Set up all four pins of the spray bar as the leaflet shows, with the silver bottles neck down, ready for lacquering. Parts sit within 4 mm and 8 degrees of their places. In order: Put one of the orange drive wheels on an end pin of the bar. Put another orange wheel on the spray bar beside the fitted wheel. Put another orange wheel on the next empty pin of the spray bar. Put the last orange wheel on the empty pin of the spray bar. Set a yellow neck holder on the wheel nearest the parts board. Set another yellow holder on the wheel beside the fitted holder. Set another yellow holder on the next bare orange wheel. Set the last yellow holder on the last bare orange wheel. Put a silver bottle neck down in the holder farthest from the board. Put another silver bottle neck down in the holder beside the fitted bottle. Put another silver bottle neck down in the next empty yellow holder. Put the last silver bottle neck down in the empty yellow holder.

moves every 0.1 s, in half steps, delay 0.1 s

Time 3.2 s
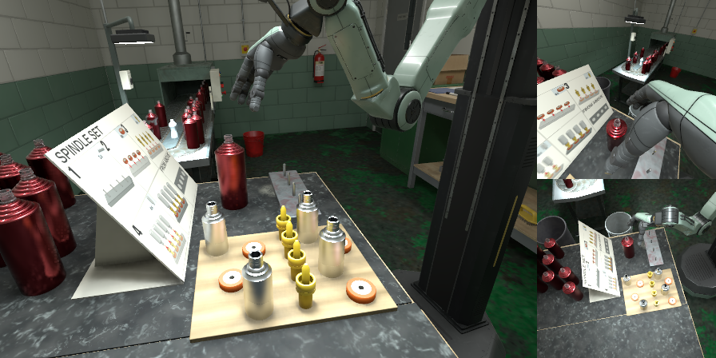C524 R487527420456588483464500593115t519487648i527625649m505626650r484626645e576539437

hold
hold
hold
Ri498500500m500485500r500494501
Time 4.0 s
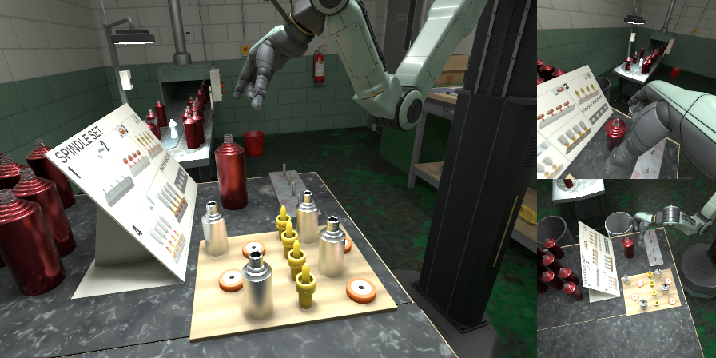C524 R487527420456588483464500593089t519487648i522624649m506565623r480569631e577539437

Rr502493466
Rm500499494r500498491
Rr500499495
Rm500500499
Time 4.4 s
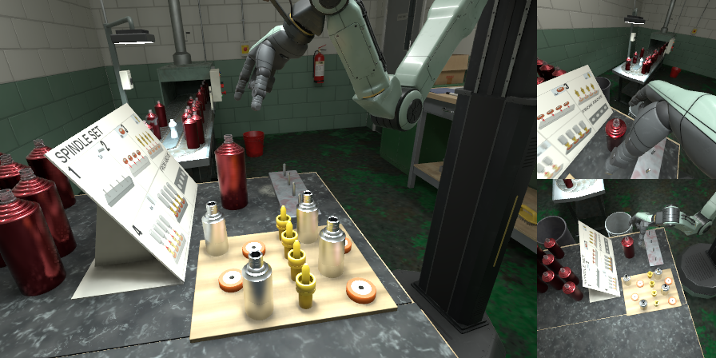C524 R487527420456588483464500593083t520487647i520625648m508553590r487548584e577539437

hold
hold
R523512486494502508500t500501500i499496501
R546524469490504514500t500504501i499489502
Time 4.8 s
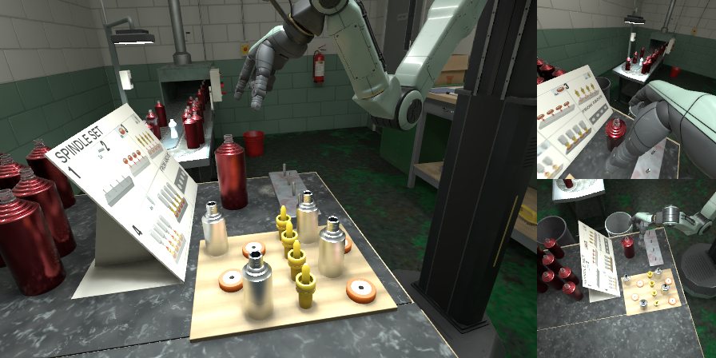C524 R487527420455588483465500594083t520487647i520625648m508553590r486548580e577539437

R561536457488506519500t500507501i500486502
R568544451486506520500t500509501i500487501
R569554448487504517500t500510500i500489500
R567556449490502514500t500510500i500490500
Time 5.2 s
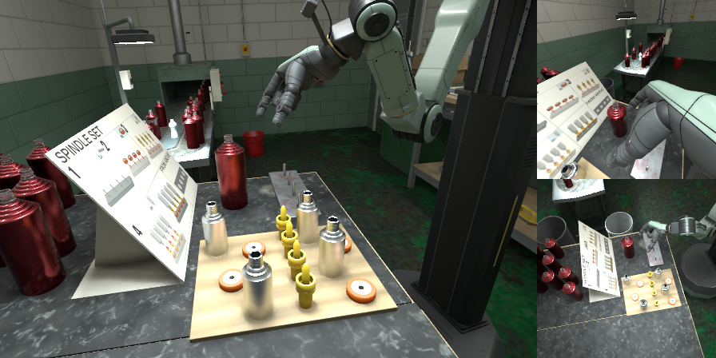C524 R501535410442578476468505595066t520496649i520609650m508553590r486548580e591548439

R564560452491502512500t500511500i500489500
R563562455493502509500t500511500i500490500
R561564455494500508500t500511500i500496500
R561568455496498508500t500505500
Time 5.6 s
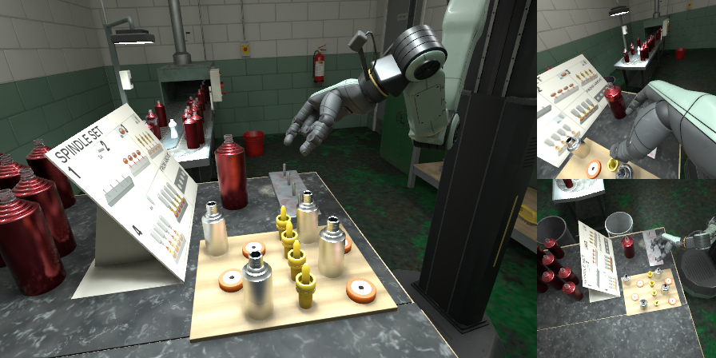C524 R515548400435571473469508595046t520509649i520596650m508553590r486548580e606556443

R557570457498496507500t500506500i501491499m500500499r500500499
R555570457500496506500t499500500i500498500m500499500
R553572458499496504500t500503500
R554572460501496504500t500503500m500500501
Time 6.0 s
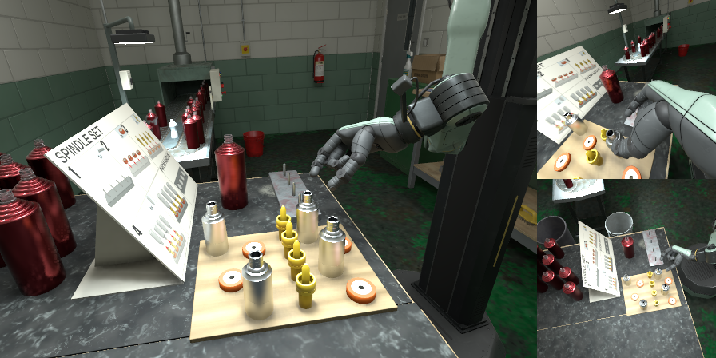C524 R528564390431567471467507594038t519515649i520591650m508552589r486548579e616559448

R550572461504494505500r500500501
R547568465504494505500i500501500
R538556474503496503500
R525540481503496501500
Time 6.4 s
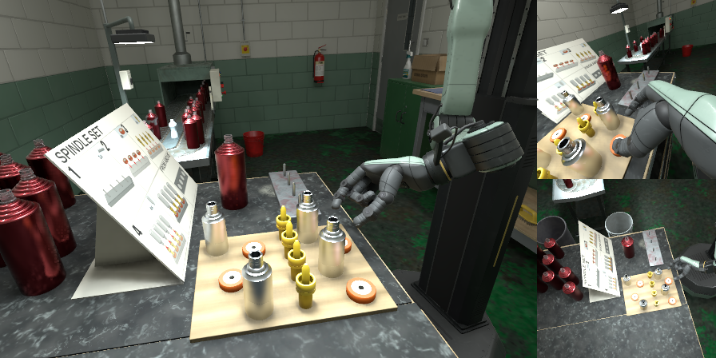C524 R539579382429564470463503593037t519517649i520594650m508552590r486548580e622561450

R511520490
R504506499
hold
hold
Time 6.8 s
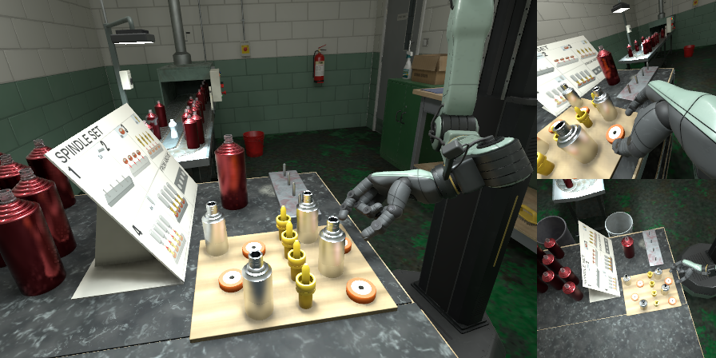C524 R541583380430564470462502593037t519518649i520594650m508552590r486548580e623561450

R487512494
R476524487t500501500i500499500
R474526486t500503500i500497500m500500499r500500499
R475524490t500508499i500492499m500500497r500501497
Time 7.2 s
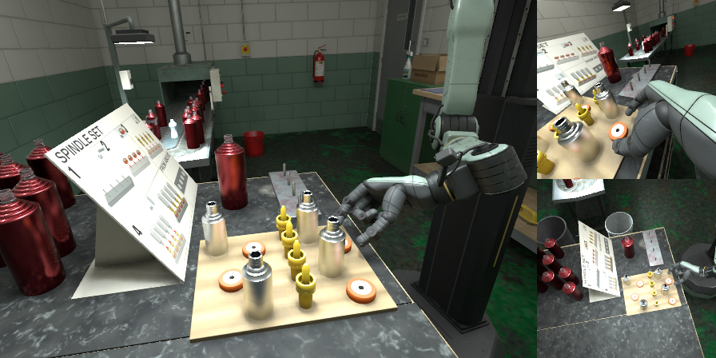C524 R538587378430564470462502593036t519518649i520594650m508552590r486548580e622560448

R478520491t500502500i500498500m500500499r500501500
R483516493t500503500i500496500m500500501r500500501
R490510497t500503500i500496500
Ri500495500
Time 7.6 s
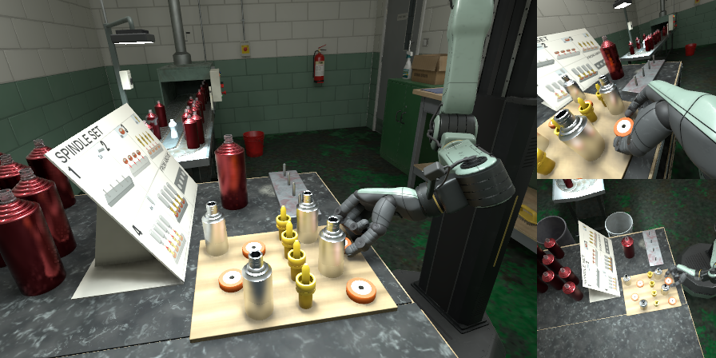C524 R533591376430565470462502593029t519523649i520589650m508552589r486549580e620559446

Rt500504500i500495500
hold
R500496500t501512498i502488497m500500497r500500497
R501474504498500501500t502521495i503479494m500499496r500500496
R502450512496500501500t502524494i503478494
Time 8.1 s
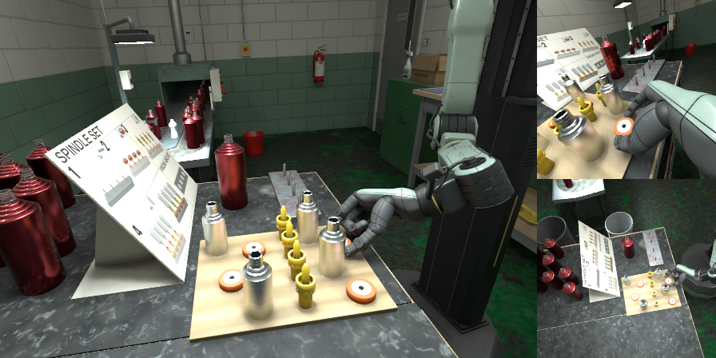C524 R533591376430565470462502593025t519525649i520585650m508552589r486548579e620559445

R510444535494502502500t502525494i503477494m500500496r500500497
R518450557491504505500m500500496r500500497
R516454577487506507500m500500496r500500497
R509456586489510506500m500500496r500501497
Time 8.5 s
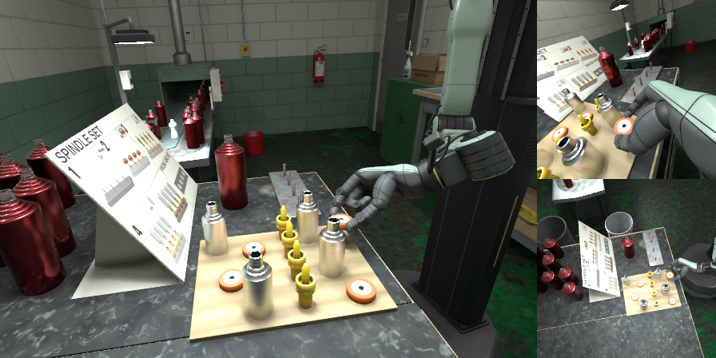C524 R535580383428562468463506593023t520526648i520584650m508552583r486549574e622561452

R495462589493516505500m500500496r500501497
R478472584496522501500
R455486571504526499500m500501497r500501497
R435498557509530495500
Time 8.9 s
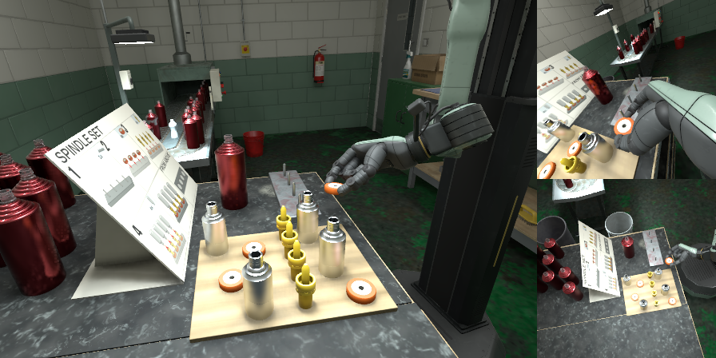C524 R534571403424558472473511596023t520526648i520584650m508552579r486550571e625563463

R427510538511528494500
R431518522513522493500m500501499r500501498
R455526510511514494500
R478528503505508496500
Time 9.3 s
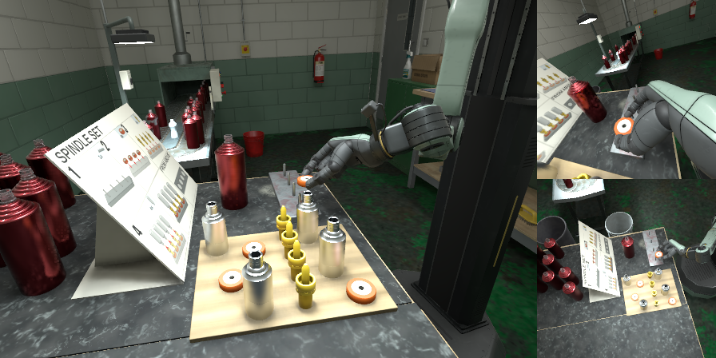C524 R519573413423563491492505600024t520526648i520584650m508553577r486551568e617561455

R492518503
hold
R500502500
hold
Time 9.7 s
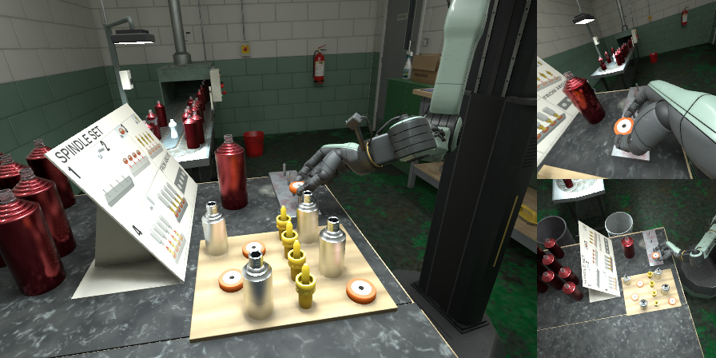C524 R516577413423564495496502600024t520526648i520584650m508554576r486551567e615560453

hold
R500510500
R500522500
R500534500
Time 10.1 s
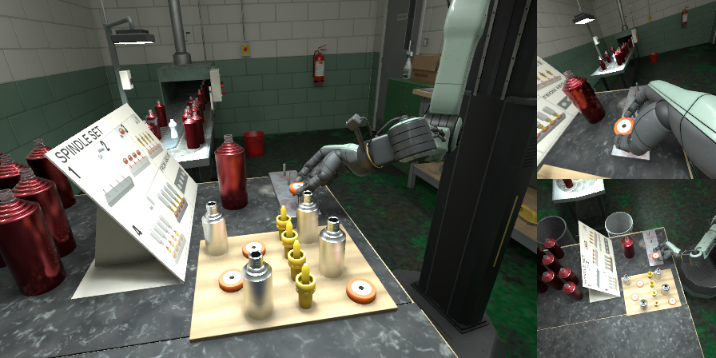C524 R516578413424564495496502600024t520526648i520584650m508554576r486551567e615560453

R500542500t501518496i503483496
R500544500t501506499i501494499
R500538500t500499500i500501500
R500522500
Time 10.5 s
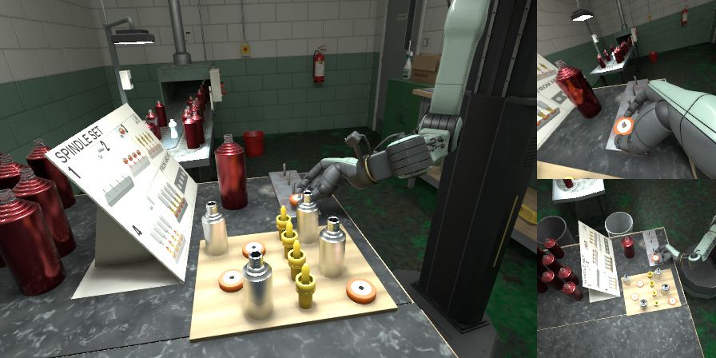C524 R516586413423564495496502600024t519526648i520585650m508554576r486551567e615561454

Rt500499500
Ri500501500
Rt500498500i500503500
Rt500495500i499506500m500499504r500499504
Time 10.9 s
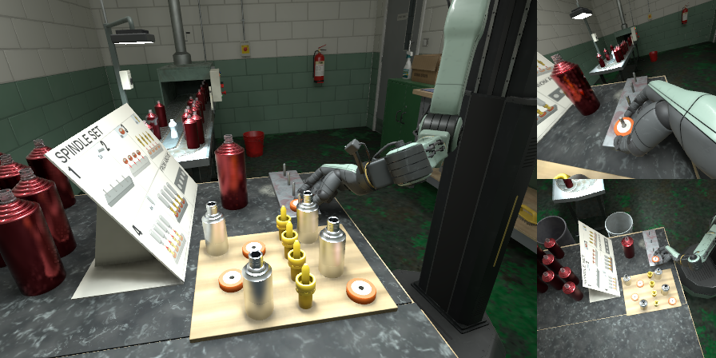C524 R517589413423564495496502600027t520523649i520586650m508554576r486551567e616561454

Ri499507500m500499508r500497507
Rt500498500i499508500m500498509r500498509
R500498500i499508501m500500507r500499507
R498476501m500500505r500500505
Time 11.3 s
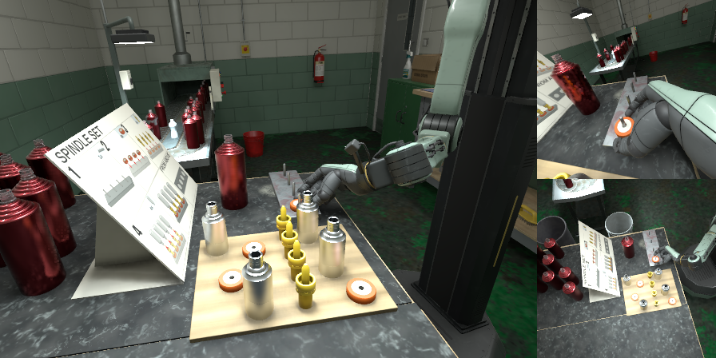C524 R517589413423564495496502600033t519519649i520591649m508552585r486549575e616561454

R497450497498498501500t500499500i499506500m500501504r500500503
R492428488492494503500t500498500i500500499
R486416477489488504500i500498500r500500501
R477414466485480505500t500499500
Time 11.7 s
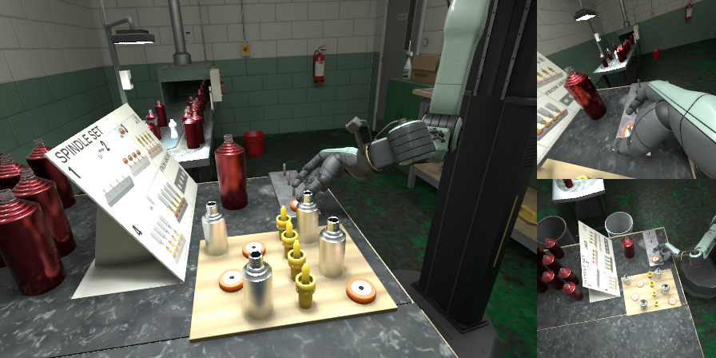C524 R515577411423563490492506599037t519519649i519597649m508553589r486549579e615561453

R470418457486476507500
R464424451489472506500
R461428444492470507500
R460440440498468505500
